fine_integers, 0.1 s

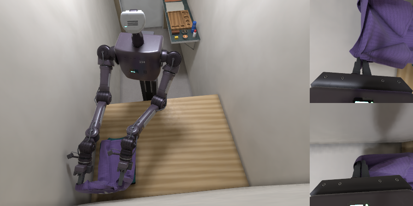R 864 -189 1147, 91 -4 -42, -42 -10 -90, 2. L 815 23 1145, 90 -7 -42, -43 -10 -90, 5. Base. Camera 825 240 2075, -49 -10 -87, -15 99 -3
86430,-18876,114671,-16004,14831,-10616,248,81452,2254,114533,-15942,15082,-10855,516,0,0,0

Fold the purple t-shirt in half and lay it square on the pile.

86821,-18762,113712,-15754,14676,-10729,40,81799,2339,113561,-15710,14907,-11014,447,17,-7,1
